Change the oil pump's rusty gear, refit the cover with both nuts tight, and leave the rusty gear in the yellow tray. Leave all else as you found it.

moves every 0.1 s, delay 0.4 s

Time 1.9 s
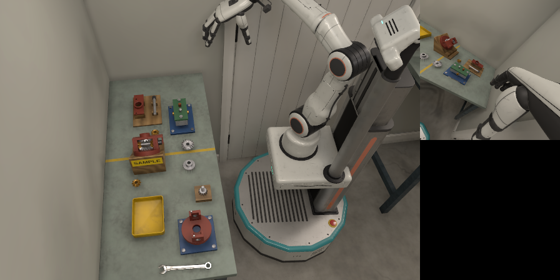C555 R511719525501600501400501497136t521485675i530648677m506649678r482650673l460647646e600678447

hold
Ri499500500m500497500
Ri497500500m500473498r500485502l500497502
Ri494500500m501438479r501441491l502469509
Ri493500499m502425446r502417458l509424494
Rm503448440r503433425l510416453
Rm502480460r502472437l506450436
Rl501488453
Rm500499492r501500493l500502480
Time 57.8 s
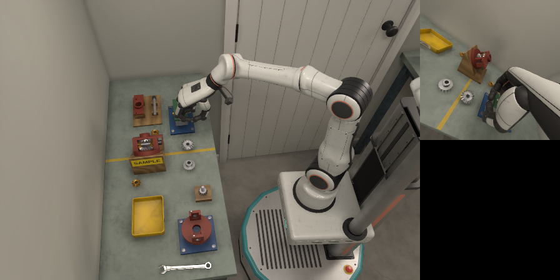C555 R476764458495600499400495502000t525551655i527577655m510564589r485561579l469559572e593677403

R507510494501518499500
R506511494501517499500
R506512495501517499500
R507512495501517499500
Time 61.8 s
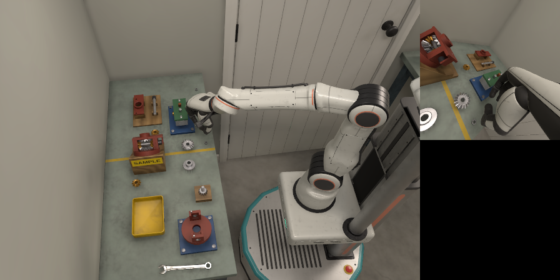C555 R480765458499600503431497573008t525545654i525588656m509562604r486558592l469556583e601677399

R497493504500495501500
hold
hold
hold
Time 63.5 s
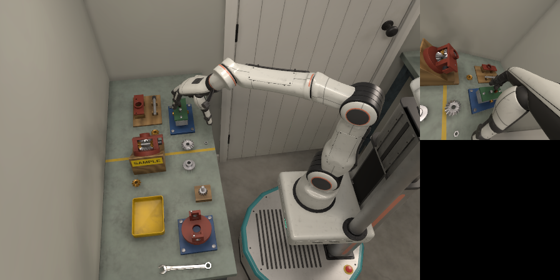C555 R475756463498600501416498554136t522486675i534648677m509647678r486557594l470556584e597677400

R487501516500480500500t500512500i500488500m500488500
R485501518499477500500t500513500i500487500m500488500
R483501519499476500500t500513500i500488500m500488500
R484502519500476500500t500511500i500488500m500488500
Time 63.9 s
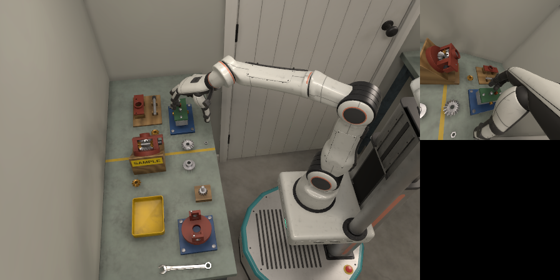C555 R473756466498600501410498544114t522500677i534635678m509635678r486557594l470556584e593677403

R485503519500477500500t500501500i500499500m500499500
R489506514499483500500i500499500m501500500
R493511508499489500500t500502500i500496500m500497500
R497509503500495501500i500497500m500497500r500500499
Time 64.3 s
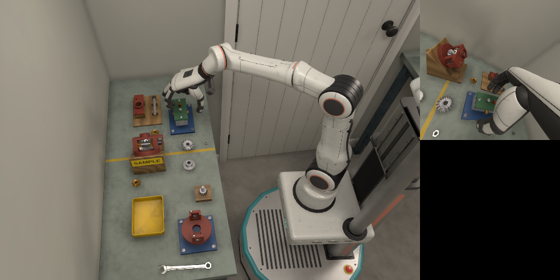C555 R466757473500600501401500511082t522516677i534619678m509619678r486557594l470556584e580680414

R500503501500499501500t499500500m500499500r500501500
Rt499500500i500499500m500499500
Rt500505500i500497500m500497500r500500499l500500499
Rt500502500i500498500m500498500r500499500l501500500
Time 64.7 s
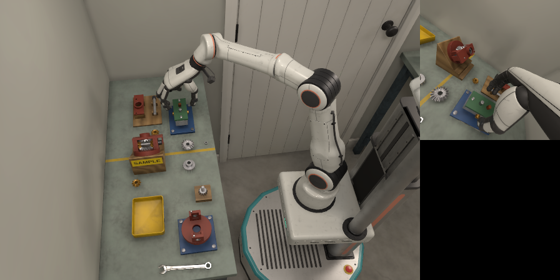C555 R462761479501600500401501487076t522518677i534614678m509615678r486557594l470556584e572683422

R500503499t500504500i500498500m500498500r500500499
R500509499t500499500i499500500m500500501r500500501l500500501
R501513500i500501500m500500501
R501513500i500501500m500501500
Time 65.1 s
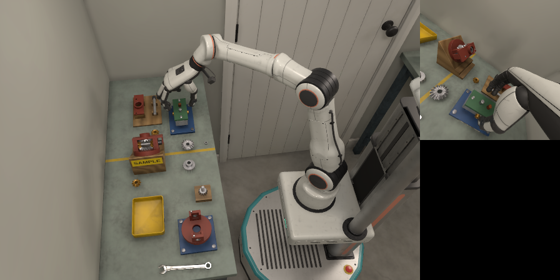C555 R462762479500600500401500487070t521521677i534613678m509613678r486557593l470556584e572683422

R501509500m500500499
hold
hold
hold
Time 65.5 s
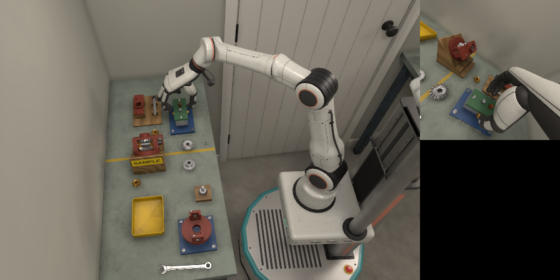C555 R462766479500600500401500487070t521521677i533613678m509613679r486557594l469556585e571684422

hold
Rt500504500i500496500m500496500
Rt500505500i500495500m500495500
Rt500505500i500495500m500495500
Rt500504500i500495500m500495500
Rt500504500i500495500m500496500
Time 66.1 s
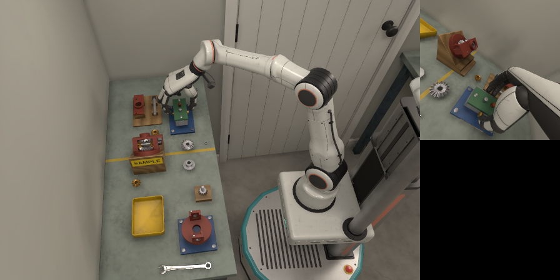C555 R462768479500600500401500487070t521521677i533613678m509612678r486557594l469556585e571684423

Rt500504500i500495500m500496500
Rt500504500i500495500m500496500
Rt500500499i500499500m501500500
Rt501509498i500496499m500497499r500500498l501500498
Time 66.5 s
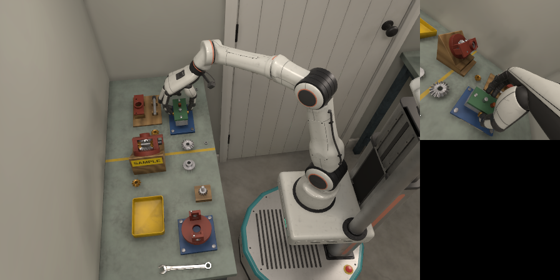C555 R462768479500600500401500487057t521527677i533605678m509605678r486557594l469556585e571684423

Rt501519496i499492498m500493497r500500496l501500496
Rt502526495i499488498m499489497r500500496
Rr500500496l501501496
Ri499487498m499488497r500500496l501501496
R501497500r500500496
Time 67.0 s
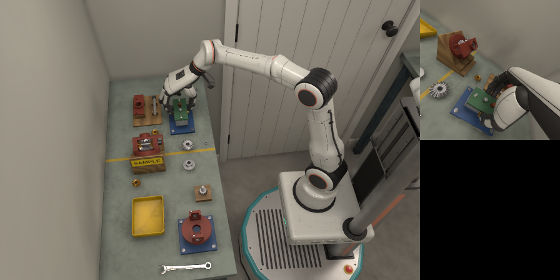C555 R462768479500600500401500487052t522529676i534602678m509603678r486557593l470556584e571684423

R501496500r500501496l500501497
R501495499r500501496l500501497
R500494499
R500493499r499501496l500501497
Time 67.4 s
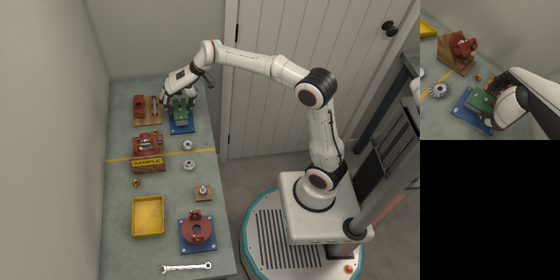C555 R462768479500600500401500487050t521531676i534602678m509602677r486557587l470557578e571684423

R501492500
R501490500
R501490500r500502499l500501499
R501490499
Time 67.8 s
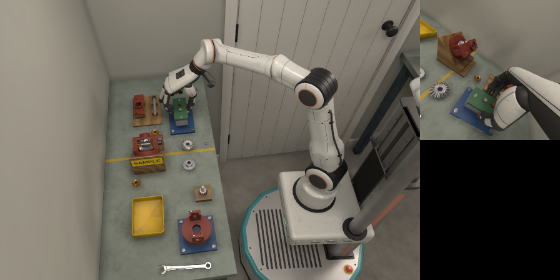C555 R462766479500600500401500487050t522530676i534602678m509602677r486557583l470558575e572683422

R501489499
R501488499r499502499
R501489499
R501491500
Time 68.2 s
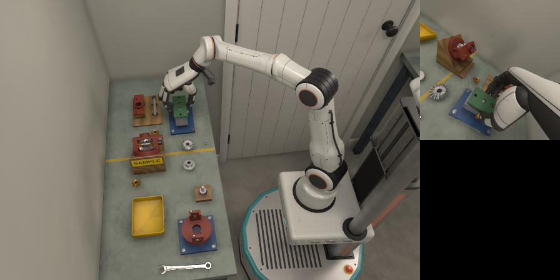C555 R462762479500600500401500487050t522530676i534602678m509602677r486559580l469559573e572683422

hold
hold
hold
R499498512498500500500
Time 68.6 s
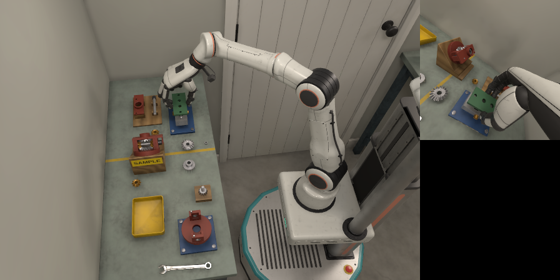C555 R462758479500600500401500487050t522530676i534602678m509602677r485561580l469560572e572683422

R497498526497500500500
R496499541495500500500
R495500548494500500500
R495504552494500500500
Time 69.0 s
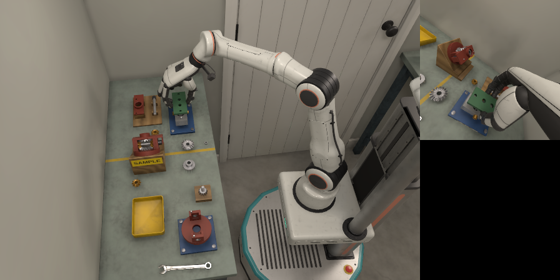C555 R462757479500600500401500487050t522530676i534602678m509602677r485561580l469560572e571684423

R495511549494500500500
R496528534496500500500
R498542517
R500544504
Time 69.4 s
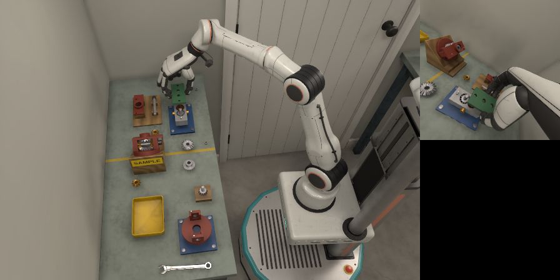C555 R459758498501600492401500487050t522530676i534602678m509602677r485561580l469560572e561695440

R501537500
R501524499
R501515499
R501506498
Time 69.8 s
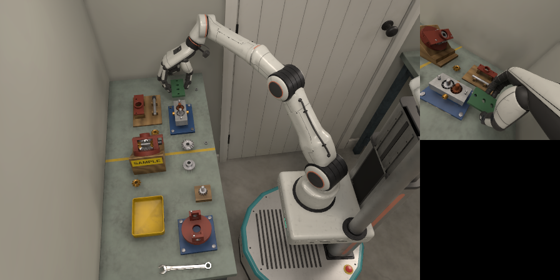C555 R458772510501599486401500487050t522530676i534602678m509602677r485561580l469560572e556704449

hold
R501500499
hold
Rt501518497i499490498m500492498
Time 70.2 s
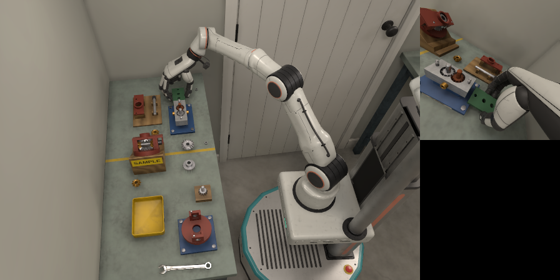C555 R458782510501599487401499487050t522530676i534602678m509602677r485561580l469560572e556704450

Rt500506499i500497499m500497499
Rt500499500i500501500m500501500
Rt500499500i500502500
Rt500499500i500502500m500502500
Rt500499500i500502500m500503500
R501499499t500495500i500506500m500507501r500499502l500499502
R501492499t500492500i500507500m500510501l500500504
R501484498m500510501r500497508l501498505
R502474494t500498500i500502500m500503500r500498506l502497508
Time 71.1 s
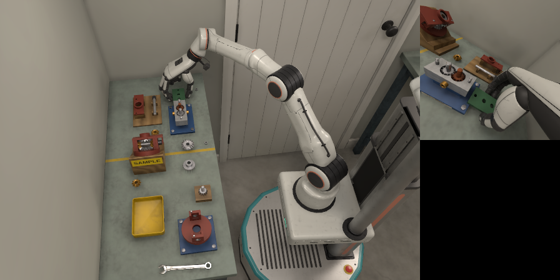C555 R458782510501599487401499487055t521528677i534604678m509604677r485561580l469560572e556704450

R502468489501501501500t500501500m500498500
R503461483502501502500r500500503l501498504
R505459478503502502500r500500503l500500503
R506462473504502502500r500500503
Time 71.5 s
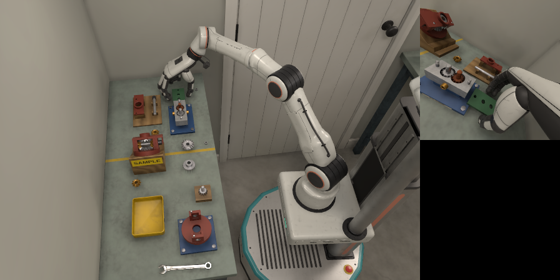C555 R458778510501599487401499487071t521521677i534611678m509614678r486558585l469558577e556703448

R506470469504502502500r500500503l501500502
R506483465504503502500r500500503
R507494462505503502500
R506499469504502502500
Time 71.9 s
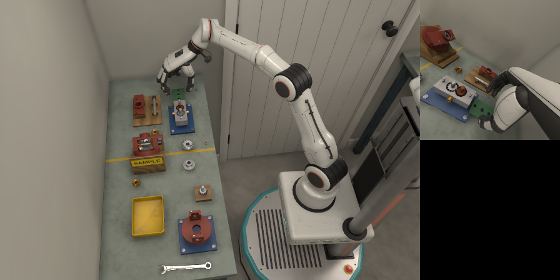C555 R459762502498600491401497490068t521522677i534611678m509612678r486558590l469556583e563693438

R504499479502501502500
R503500490
R502499497500500500500
R501499500
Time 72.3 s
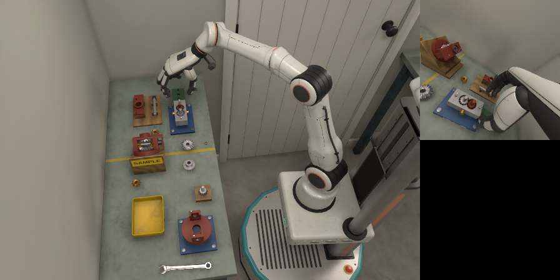C555 R461756488494600498400494493068t521522677i534611678m509611678r486558593l470556585e573683424

hold
R500501499t500503500i500497500m500497500
R500506498t500508500i500491500m500492500
R501512496t500512500i500488500m500488500
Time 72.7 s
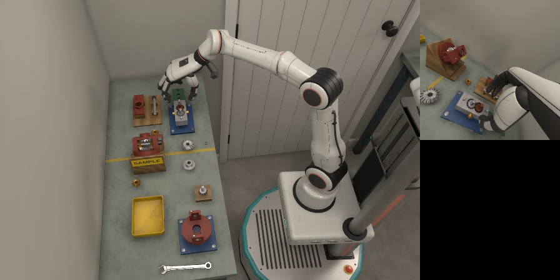C555 R462756484493600500400493494068t521522677i534611678m509611678r486558593l470556585e575682421

R501514496t500511500i500487500m500488500
R501512497t500510500i500487500m500488500
R501510498t500509500i500487500m500488500
R501508499t500510500i500494500m500495500
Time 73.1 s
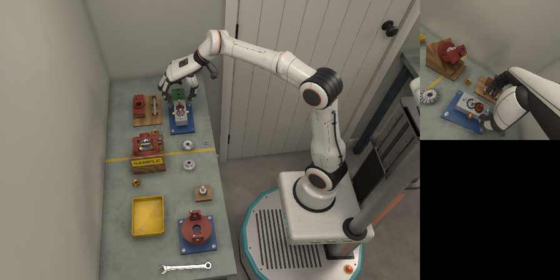C555 R462758484493600499400493494057t521527677i534605678m509606678r486558593l470556585e575682421

R501507500t500508500i500496500m500495500
R501507500t500504499i499496499m500496499l500500499
Rt500501500i500498500m500498500
Rt500504499i500497499m500498499
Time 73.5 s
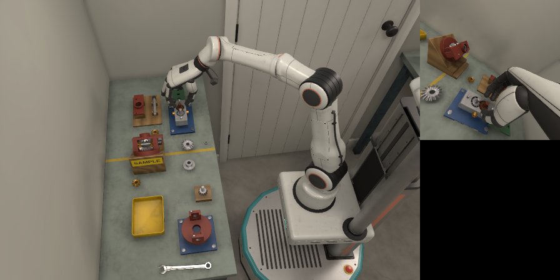C555 R462763483493600499400493494027t521540677i534588678m509590678r486558593l470556585e574682421

R501500499t500506499i500498499m500498499r500500497l501500498
Rt500505499i499498499r500500496l501501496
Rt500500501i500503501m500501501r500500501l501500501
Rl500500502
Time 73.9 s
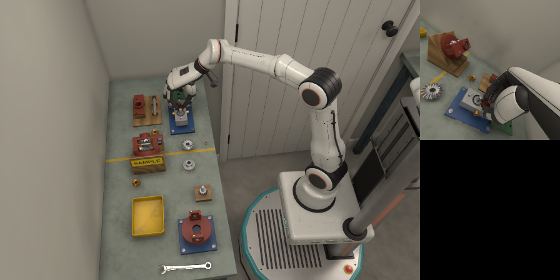C555 R462766483493600499400493494018t522546676i534585678m509586678r486558593l469556584e574683422

Rt500499500i500499501m500499501
R500500500i500495500m500495500l500500501
Ri500494500m500495500
Ri500494500m500495500
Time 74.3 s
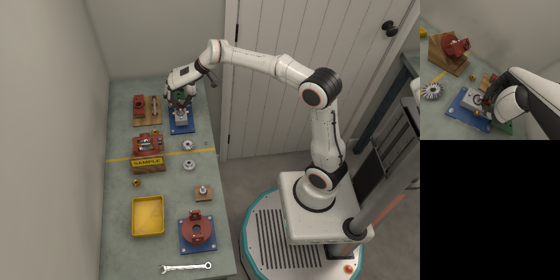C555 R462766483493600499400493494016t521547677i533585678m509585678r486557592l470556583e574683422

Ri500494500m500495500
Ri500494500m500495500
Rm500495500
Rt500505499i499498499m500499499r500500499l501500499
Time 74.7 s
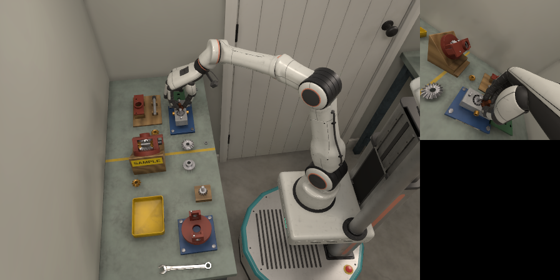C555 R462766483493600499400493494013t521546677i534580678m509581678r486558594l469556585e574683422

Rt501509498i499497498m500499498r500500496l501500496
Ri499496498m500498498r500500496
Ri499497498m500498499r500500496l501501496
Rt501509498m500498499r500500496l501501496
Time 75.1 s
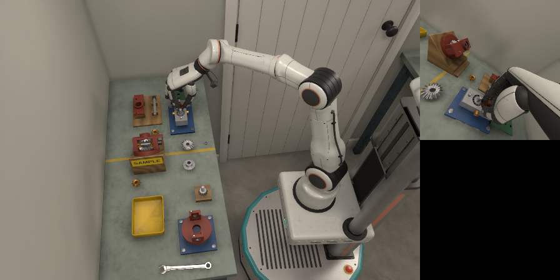C555 R462766483493600499400493494008t521546677i534575679m509576679r486558594l469556585e574683422

Rt501507498i499497499m500499499r500501496
R500500500500500500500t501508498r500501496l500501497
Rt501509498i499496499m500498499r500501496l500501497
Rr500501496l500501497
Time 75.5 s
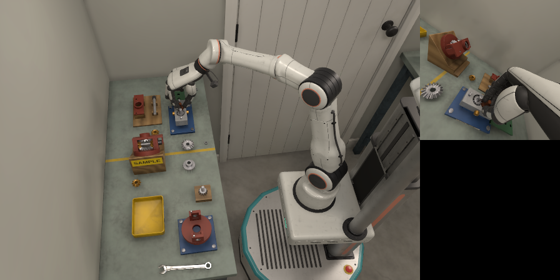C555 R462766483493600499400493494007t521547677i534575678m509576677r486557589l470556580e574683422

Rr500501497l500501497
Rr499501497
Rr499502498l500501498
hold
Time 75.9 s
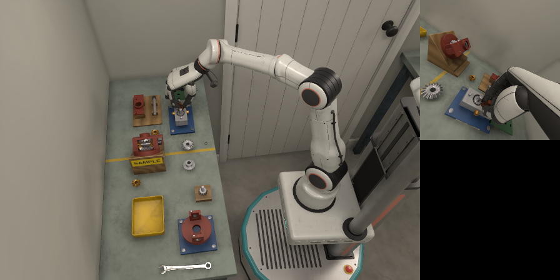C555 R462766483493600499400493494007t521547677i534575678m509576677r486558583l470558575e574683422

Rr500502499
hold
hold
hold
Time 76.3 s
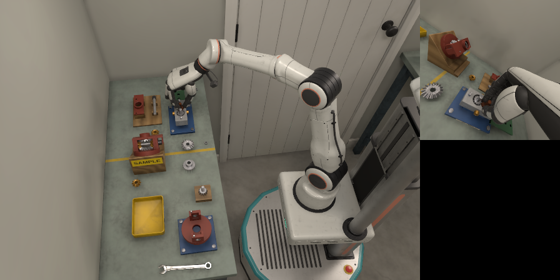C555 R462766483493600499400493494007t521547677i534575678m509576677r486561579l468560572e574683422

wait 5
Rl500501500
Rl499500500
hold
hold
Rl501500500
Ri499496498
Rl502500500
Rt501506498i499497499m500499499
Rr500499502l501499502
Rr500499503l500499503
Rt501508498r500499502l500499502
Rt501509498m500498500r500500499l501500500
Ri499496499l501501499
Rr499501498l501501498
hold
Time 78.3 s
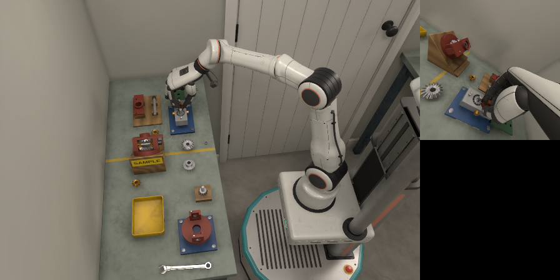C555 R462766483493600499400493494007t521547677i533575678m509576677r486560582l469558574e574683422

hold
Rr501500499l499500500
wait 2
Rl501500500
Rm500498499r499501500l502500500
hold
R500499499
hold
R500497500
R500496500
R500493500l499500500
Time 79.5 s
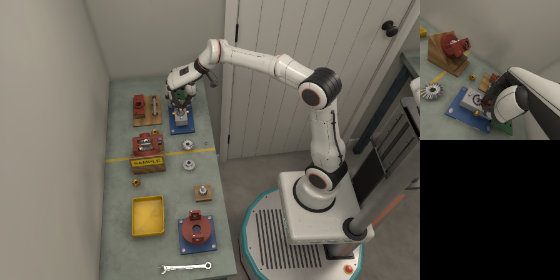C555 R462766483493600499400493494007t521547677i533575678m509576677r486562580l469559572e574683422

R501492499t500506499i499495499m499496499l500500499
R501489499l501500500
R501487499i499495498
R501483499t501508498i499494498m500496499
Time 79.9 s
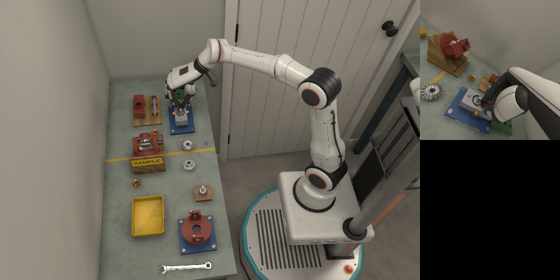C555 R462765483493600499400493494002t522552676i533574678m509575677r486562580l468559572e574683422

R501481499
R501478500
R501478500
R501485500
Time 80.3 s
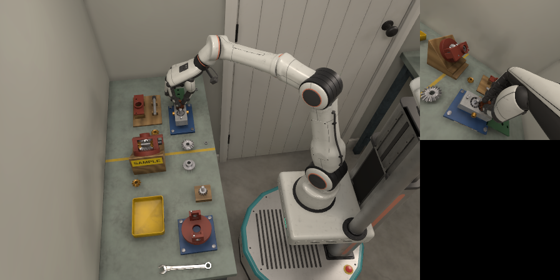C555 R462760483493600499400493494000t521552676i533573678m508574678r486562580l469559572e575682421

hold
hold
hold
hold
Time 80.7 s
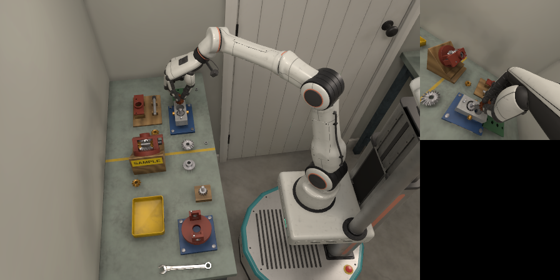C555 R462751483493600500400493494000t522552676i534572678m509574678r486562580l469559572e575682420

R499495489500499500500
R496490477500497500500
R493485465500495500500
R492483458500494500500
R491481454500494500500
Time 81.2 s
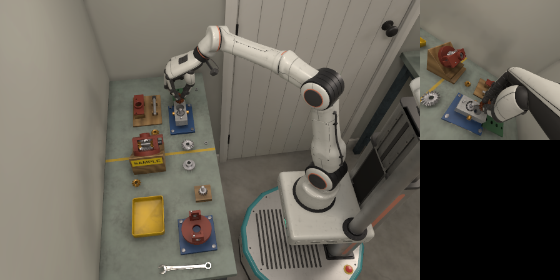C555 R462752483493600499400493494000t522552676i534572678m509574678r486562580l469559572e576682420

R491480454500494500500
R491481453500494500500
R491481453500494500500
R491482453499494500500
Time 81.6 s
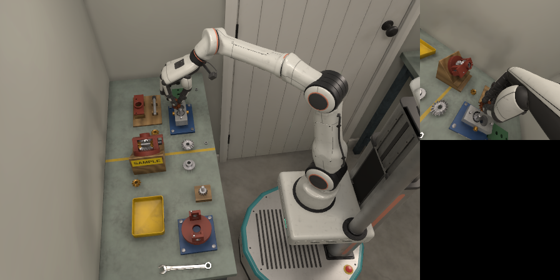C555 R459746467493600499401493487000t522552676i534572678m509574678r486562580l469559572e578680414

R491483452499493501500
R491488452499493501500
R491493452499493500500
R491497451499494500500
